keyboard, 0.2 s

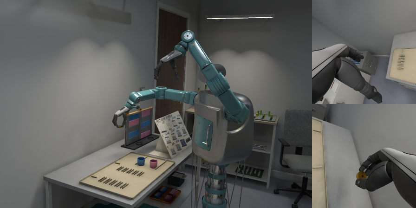R -232 518 1880, -1 100 -1, -96 -1 -29, 20, tips 14 31 124, 23 66 124, 3 65 123. L 60 125 1423, 0 100 0, 94 0 35, 96, tips 15 12 123, 21 -106 124, 4 -106 125. Base. Camera 750, 1 18 98, 100 -4 0

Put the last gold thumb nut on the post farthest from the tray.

R> d20 r16 w39 q1 x15
